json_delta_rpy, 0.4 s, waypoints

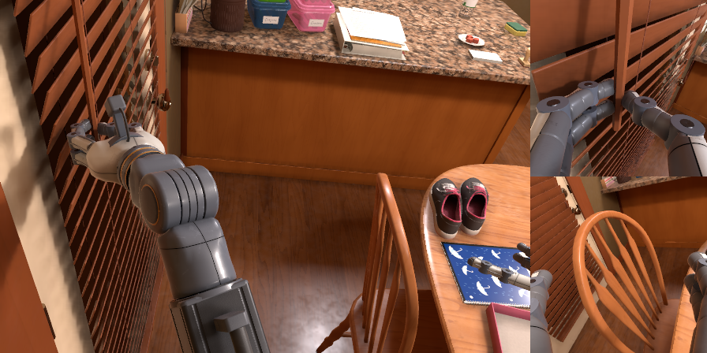R 651 -189 1087, 83 47 -29, 42 -88 -22, 126, tips 0 -75 146, 12 74 147, -12 74 147. L 641 524 1299, 77 58 -26, 60 -80 0, 3, tips 0 11 145, 12 -9 147, -12 -10 147. Camera 103 332 1705, 76 -8 -65, 0 -99 12

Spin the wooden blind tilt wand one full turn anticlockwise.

{"right": {"position": {"x": 0.0, "y": 0.0, "z": 0.1}, "rotation": {"roll": 0.0, "pitch": -0.1, "yaw": 0.0}}, "left": {"position": {"x": 1.3, "y": -1.7, "z": -0.3}, "rotation": {"roll": 0.0, "pitch": 0.2, "yaw": 23.2}, "grip": 0.00, "thumb": {"thumb_x": 0.0, "thumb_y": -20.9, "thumb_z": -10.9}, "index": {"index_x": 0.0, "index_y": 17.2, "index_z": -8.7}, "middle": {"middle_x": 0.0, "middle_y": 18.4, "middle_z": -8.8}}}
